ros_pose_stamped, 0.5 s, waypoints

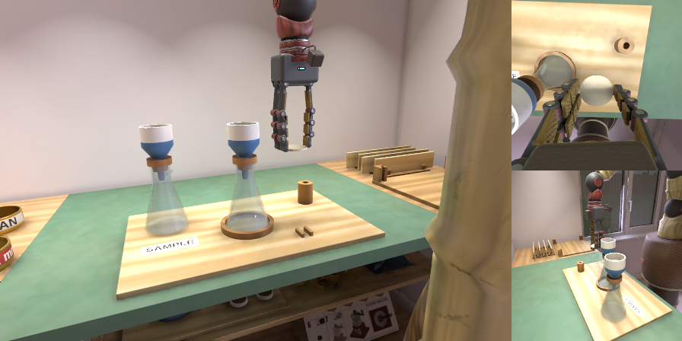R 550 235 199, 1 0 -100, 48 -88 1, 54. Camera -109 263 310, 96 9 -26, 8 -100 -3
pose: {position: {x: 0.5496, y: 0.2347, z: 0.1988}, orientation: {x: 0.969, y: 0.246, z: 0.007, w: 0.001}}
gripper: {position: 0.0536}

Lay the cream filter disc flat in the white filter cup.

pose: {position: {x: 0.5415, y: 0.2935, z: 0.3035}, orientation: {x: 0.959, y: 0.285, z: 0.004, w: -0.002}}
gripper: {position: 0.0517}
